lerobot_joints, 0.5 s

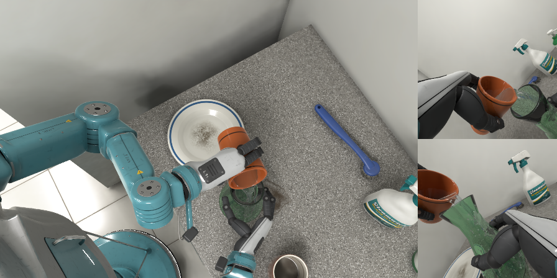R joints 20 24 -41 102 -148 20 -101, 493 3 125, 15 96 -23, 99 -15 0, 67, tips 15 7 124, 21 86 125, 4 92 125. L joints 54 12 -58 121 -13 -104 48, 509 55 266, 54 15 -83, -84 6 -54, 64, tips 16 -5 124, 21 -85 125, 4 -85 125. Torso joints 411. Camera 350 -88 1082, 14 25 -96, 86 -50 0
{"right_j1.pos": 20.4, "right_j2.pos": 24.5, "right_j3.pos": -40.5, "right_j4.pos": 102.5, "right_j5.pos": -147.6, "right_j6.pos": 19.5, "right_j7.pos": -100.9, "right_grip.pos": 69, "right_thumb_x.pos": 15.3, "right_thumb_y.pos": 7.3, "right_thumb_z.pos": 124.1, "right_index_x.pos": 21.0, "right_index_y.pos": 85.8, "right_index_z.pos": 125.5, "right_middle_x.pos": 4.1, "right_middle_y.pos": 91.9, "right_middle_z.pos": 125.4, "left_j1.pos": 54.4, "left_j2.pos": 12.4, "left_j3.pos": -57.7, "left_j4.pos": 120.6, "left_j5.pos": -12.7, "left_j6.pos": -104.1, "left_j7.pos": 47.9, "left_grip.pos": 67, "left_thumb_x.pos": 15.7, "left_thumb_y.pos": -5.3, "left_thumb_z.pos": 124.3, "left_index_x.pos": 20.8, "left_index_y.pos": -85.0, "left_index_z.pos": 125.3, "left_middle_x.pos": 4.1, "left_middle_y.pos": -84.7, "left_middle_z.pos": 125.2, "t1.pos": 411.4}

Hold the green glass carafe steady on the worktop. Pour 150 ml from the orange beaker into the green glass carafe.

{"right_j1.pos": 20.4, "right_j2.pos": 24.4, "right_j3.pos": -40.5, "right_j4.pos": 102.6, "right_j5.pos": -147.7, "right_j6.pos": 19.7, "right_j7.pos": -100.8, "right_grip.pos": 54, "right_thumb_x.pos": 14.9, "right_thumb_y.pos": 29.9, "right_thumb_z.pos": 121.5, "right_index_x.pos": 20.2, "right_index_y.pos": 71.7, "right_index_z.pos": 124.4, "right_middle_x.pos": 4.2, "right_middle_y.pos": 83.8, "right_middle_z.pos": 124.3, "left_j1.pos": 51.8, "left_j2.pos": 11.1, "left_j3.pos": -51.2, "left_j4.pos": 121.9, "left_j5.pos": -7.6, "left_j6.pos": -102.5, "left_j7.pos": 53.5, "left_grip.pos": 52, "left_thumb_x.pos": 16.5, "left_thumb_y.pos": -29.3, "left_thumb_z.pos": 122.3, "left_index_x.pos": 20.3, "left_index_y.pos": -69.4, "left_index_z.pos": 124.1, "left_middle_x.pos": 4.3, "left_middle_y.pos": -77.2, "left_middle_z.pos": 123.9, "t1.pos": 410.6}
